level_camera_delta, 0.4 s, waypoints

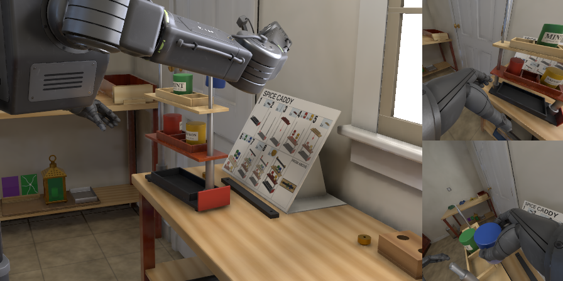R 21 153 1420, -83 50 23, 27 0 96, 48, tips 13 8 105, 17 68 105, 3 69 106, -11 66 102, -23 64 92. L -275 316 1434, 69 71 -14, -20 -1 -98, 81, tips 13 11 103, 18 -89 104, 3 -90 105, -10 -91 102, -23 -86 87. Base. Camera 526, 0 24 97, 100 -1 0

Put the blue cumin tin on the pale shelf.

R441512496500495500485t500519498i500490499m500494499r500497500l500500500 L500500500i500500500m500500500r500500500l499498499 B500500500
